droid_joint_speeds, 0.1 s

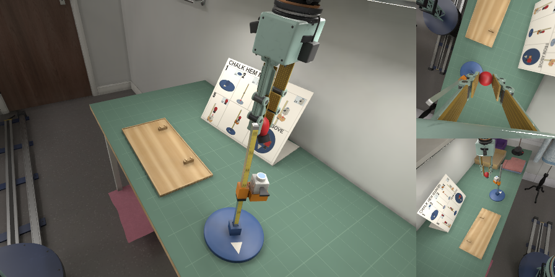R joints 26 47 74 1 63 -129, 843 -392 313, -6 5 -100, 97 22 -5, 41. Torso joints 163. Camera 431 -754 640, 46 66 -60, 84 -54 6

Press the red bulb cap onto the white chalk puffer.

[0.30, 0.37, -0.76, 0.42, 0.99, -0.66, 0.82, 0.000]
